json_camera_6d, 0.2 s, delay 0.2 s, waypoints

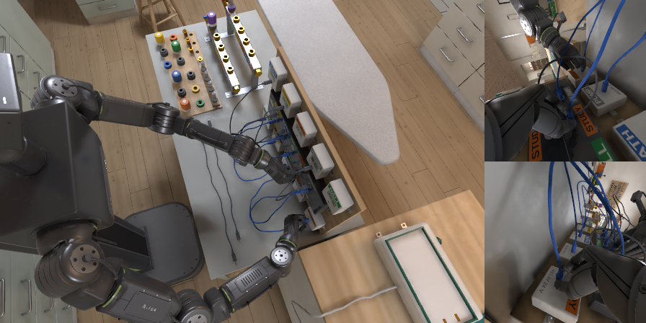R 218 210 981, 81 -8 58, -35 -86 38, 1, tips 16 30 103, 15 51 105, 6 37 53, -8 36 47, -18 35 42. L 170 37 942, 81 -8 58, -36 -86 38, 1, tips 14 -30 104, 15 -49 105, 6 -37 55, -9 -35 48, -18 -35 44. Base. Camera 1046, 0 -40 -92
{"right": {"position": [0.218, 0.210, 0.981], "rotation": [-0.464, 0.509, 0.725, -0.349, -0.857, 0.379], "gripper": 0.001, "thumb": [0.016, 0.030, 0.103], "index": [0.015, 0.051, 0.105], "middle": [0.006, 0.037, 0.053], "ring": [-0.008, 0.036, 0.047], "little": [-0.018, 0.035, 0.042]}, "left": {"position": [0.170, 0.037, 0.942], "rotation": [-0.463, 0.510, 0.725, -0.356, -0.856, 0.375], "gripper": 0.001, "thumb": [0.014, -0.030, 0.104], "index": [0.015, -0.049, 0.105], "middle": [0.006, -0.037, 0.055], "ring": [-0.009, -0.035, 0.048], "little": [-0.018, -0.035, 0.044]}, "base": [0.000, 0.000, 0.000]}

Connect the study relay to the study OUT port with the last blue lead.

{"right": {"position": [0.202, 0.216, 0.984], "rotation": [-0.631, 0.512, 0.583, -0.349, -0.858, 0.376], "gripper": 0.003, "thumb": [0.018, 0.029, 0.102], "index": [0.013, 0.053, 0.104], "middle": [0.006, 0.037, 0.053], "ring": [-0.008, 0.035, 0.048], "little": [-0.018, 0.035, 0.043]}, "left": {"position": [0.153, 0.043, 0.944], "rotation": [-0.624, 0.516, 0.587, -0.356, -0.856, 0.375], "gripper": 0.010, "thumb": [0.013, -0.024, 0.104], "index": [0.012, -0.056, 0.105], "middle": [0.006, -0.036, 0.061], "ring": [-0.009, -0.033, 0.055], "little": [-0.018, -0.034, 0.048]}, "base": [0.000, 0.000, 0.000]}
